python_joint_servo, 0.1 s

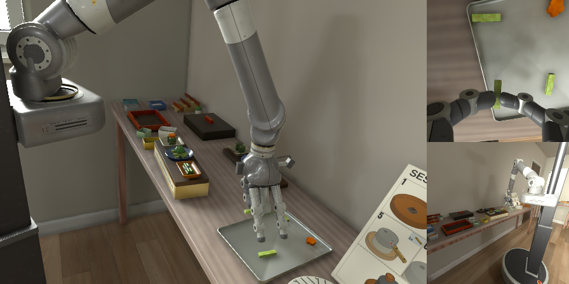R joints 38 49 -10 106 9 30 52, 427 -380 65, 1 -1 -100, -48 -88 1, 4, tips 0 -15 158, 30 116 164, 0 12 160, -30 116 164. Torso joints 913. Base. Camera -198 -781 580, 67 62 -40, 70 -70 9
arm.servo_j([0.663, 0.851, -0.169, 1.844, 0.154, 0.524, 0.900])
arm.gripper.move(0.004)
arm.move_thumb(0.000, -0.015, 0.158)
arm.move_index(0.030, 0.116, 0.164)
arm.move_middle(0.000, 0.012, 0.160)
arm.move_ring(-0.030, 0.116, 0.164)
torso.move(0.913)
base.move(0.000, 0.000, 0.000)

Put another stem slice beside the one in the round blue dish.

arm.servo_j([0.552, 0.825, -0.217, 1.856, 0.221, 0.536, 1.061])
arm.gripper.move(0.000)
arm.move_thumb(0.000, -0.014, 0.157)
arm.move_middle(0.000, 0.009, 0.159)
arm.move_ring(-0.030, 0.120, 0.161)
